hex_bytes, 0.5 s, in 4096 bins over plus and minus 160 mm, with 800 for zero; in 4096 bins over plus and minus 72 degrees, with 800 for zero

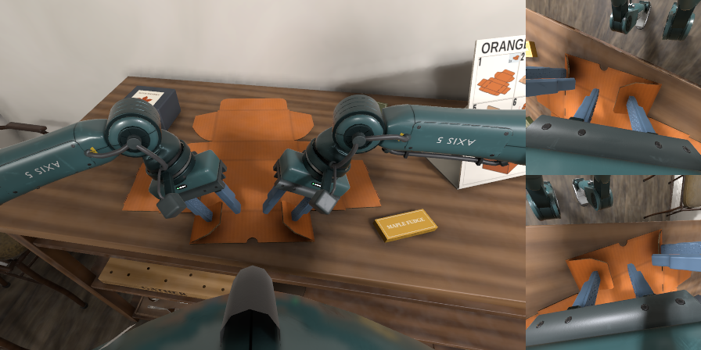R 36 390 276, -42 91 -2, -91 -42 -1, 50. L -77 390 275, 42 91 1, -91 42 -1, 51. Base. Head -2 47. Camera 444, 0 73 68, 100 0 0

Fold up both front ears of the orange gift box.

8017DE8D78077FF7FF8C28078248D97F88057FD8A8800800800800800
